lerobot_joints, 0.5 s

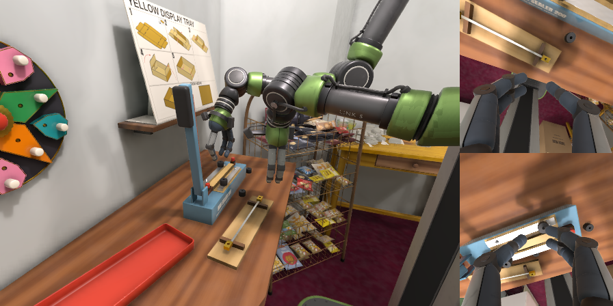R joints -16 14 79 32 -70 115, 563 -28 115, 5 -4 -100, -26 -96 2, 30, tips 0 -24 146, 12 23 147, -12 23 147. L joints -19 -15 110 34 -73 121, 371 58 118, 0 0 -100, 26 -97 0, 30, tips 0 24 145, 12 -23 146, -12 -23 146. Torso joints 826. Base. Camera 296 620 382, 31 -88 -35, -94 -34 2
{"right_j1.pos": -16.5, "right_j2.pos": 13.7, "right_j3.pos": 78.8, "right_j4.pos": 32.5, "right_j5.pos": -70.4, "right_j6.pos": 115.4, "right_grip.pos": 23, "right_thumb_x.pos": 0.0, "right_thumb_y.pos": -24.0, "right_thumb_z.pos": 145.5, "right_index_x.pos": 11.5, "right_index_y.pos": 22.7, "right_index_z.pos": 146.9, "right_middle_x.pos": -11.5, "right_middle_y.pos": 22.8, "right_middle_z.pos": 146.8, "left_j1.pos": -19.3, "left_j2.pos": -14.6, "left_j3.pos": 110.2, "left_j4.pos": 33.5, "left_j5.pos": -73.4, "left_j6.pos": 120.9, "left_grip.pos": 24, "left_thumb_x.pos": 0.0, "left_thumb_y.pos": 24.0, "left_thumb_z.pos": 144.8, "left_index_x.pos": 11.5, "left_index_y.pos": -23.1, "left_index_z.pos": 146.5, "left_middle_x.pos": -11.5, "left_middle_y.pos": -23.0, "left_middle_z.pos": 146.2, "t1.pos": 826.1, "forward.pos": 0.0, "left.pos": 0.0, "turn_left.pos": 0.0}

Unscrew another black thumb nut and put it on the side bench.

{"right_j1.pos": -18.6, "right_j2.pos": 11.9, "right_j3.pos": 80.6, "right_j4.pos": 8.8, "right_j5.pos": -56.6, "right_j6.pos": 165.1, "right_grip.pos": 24, "right_thumb_x.pos": 0.0, "right_thumb_y.pos": -24.0, "right_thumb_z.pos": 145.5, "right_index_x.pos": 11.5, "right_index_y.pos": 22.8, "right_index_z.pos": 146.9, "right_middle_x.pos": -11.5, "right_middle_y.pos": 22.9, "right_middle_z.pos": 146.8, "left_j1.pos": -19.3, "left_j2.pos": -14.6, "left_j3.pos": 110.2, "left_j4.pos": 33.5, "left_j5.pos": -73.4, "left_j6.pos": 120.9, "left_grip.pos": 24, "left_thumb_x.pos": 0.0, "left_thumb_y.pos": 24.0, "left_thumb_z.pos": 144.7, "left_index_x.pos": 11.5, "left_index_y.pos": -23.2, "left_index_z.pos": 146.4, "left_middle_x.pos": -11.5, "left_middle_y.pos": -23.1, "left_middle_z.pos": 146.1, "t1.pos": 826.1, "forward.pos": 0.0, "left.pos": 0.0, "turn_left.pos": 0.0}
